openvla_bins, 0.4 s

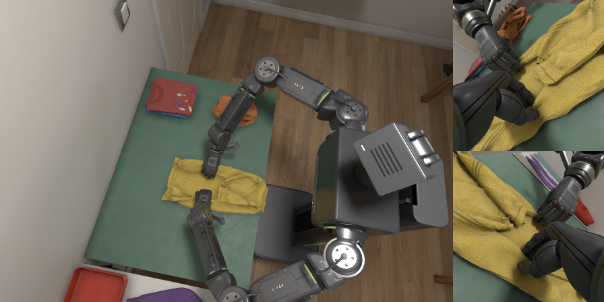R -56 91 1180, -6 36 93, -30 88 -36, 11, tips 13 26 104, 18 49 105, 4 49 105, -10 48 103, -24 51 91. L -80 205 1136, -7 35 93, -9 93 -36, 9, tips 13 -27 105, 18 -49 106, 3 -48 106, -11 -49 102, -23 -51 92. Base. Camera 1155, 7 -36 -93

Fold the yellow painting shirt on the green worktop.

128 128 128 128 128 128 0 128 132 128 128 123 127 128 123 128 128 123 128 128 123 128 128 128 128 128 128 128 0 128 123 128 128 134 127 128 134 128 128 133 128 128 133 128 128 128 128
